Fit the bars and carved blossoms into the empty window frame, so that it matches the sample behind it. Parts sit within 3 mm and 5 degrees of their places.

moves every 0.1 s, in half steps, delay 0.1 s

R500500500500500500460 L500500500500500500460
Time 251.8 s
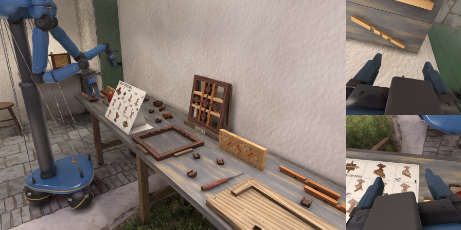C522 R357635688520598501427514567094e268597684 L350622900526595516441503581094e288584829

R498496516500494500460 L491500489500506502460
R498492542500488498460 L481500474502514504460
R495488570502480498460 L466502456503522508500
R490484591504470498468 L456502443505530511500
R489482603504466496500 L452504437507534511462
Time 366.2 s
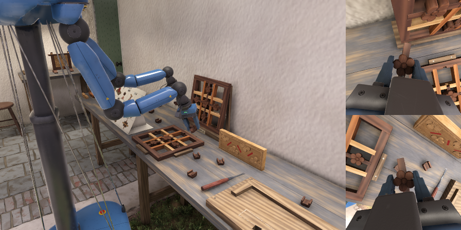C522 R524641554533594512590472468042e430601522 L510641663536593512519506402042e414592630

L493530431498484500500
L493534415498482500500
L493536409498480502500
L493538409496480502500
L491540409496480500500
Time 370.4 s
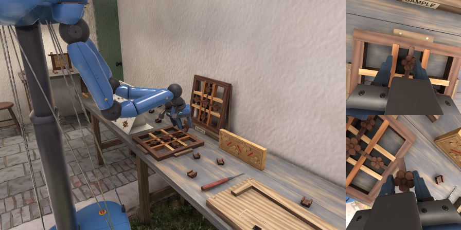C522 R513646568525594522597478487042e426602523 L503663618530594518555499417047e407597612

R439526580507466511500 L461476601494500497540
R440526578507466511500 L461478599494500497540
R438526578505466513500 L462478597496498498527
R438526578505466513500 L465480589496498498500
R436526578503466510500 L472484573496500498500
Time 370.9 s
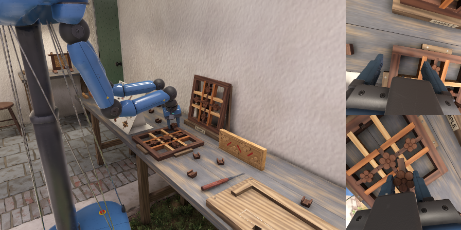C522 R496653591506595532598488518042e426602528 L493656645532594513555493417092e396601620

R438528576503466510500 L481490548
R438530574503468512500 L492496521
R443534568501470512500
R452542559501474510500
R463544542501480506500
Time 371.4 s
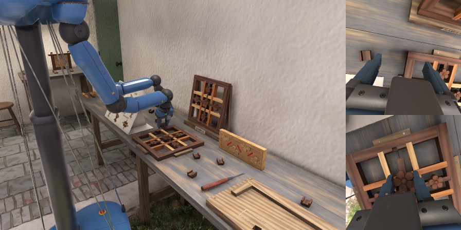C522 R479662612485594532588498547042e429598538 L489654656533594512555491417094e394602623

R480542522500490504500
R491530507500496502500 L498498500
R498512502
hold
hold
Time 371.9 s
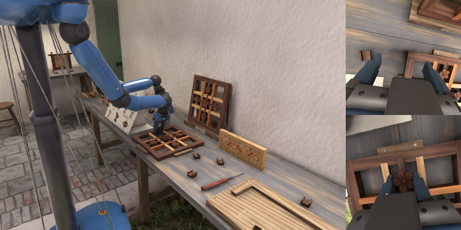C522 R473671618478593531583501556042e433595544 L489654656533594512555491417094e394602623

R500506498504500502500
R498512500508500505500 L500500500
R498516500
R500518500
R500518500
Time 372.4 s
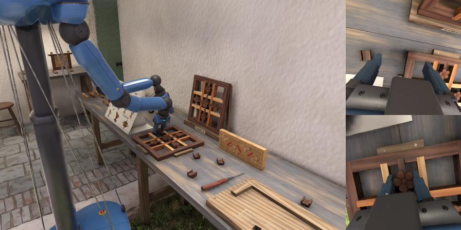C522 R473674618477591534583501556042e433594544 L489654656533594512555491417094e394602623

R500514500
R502508498
R505506494
R502506496498500498500
R500506500496500496500
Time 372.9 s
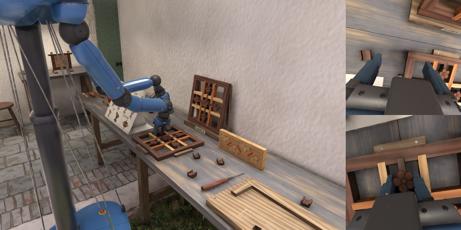C522 R473677617477591534583501556042e435594545 L489653656533594512555491417094e394602623

R500512500496500498500
R498514502496500500500
R498508502
R500504500500500498500
hold
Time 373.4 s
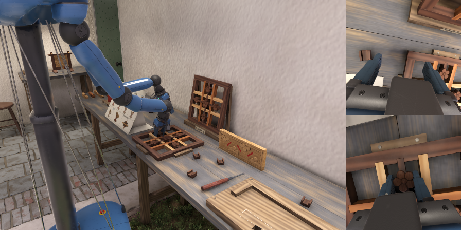C522 R473679617478593531583501556042e435593547 L489653656533594512555491417094e394602623

hold
R500500500
hold
hold
hold
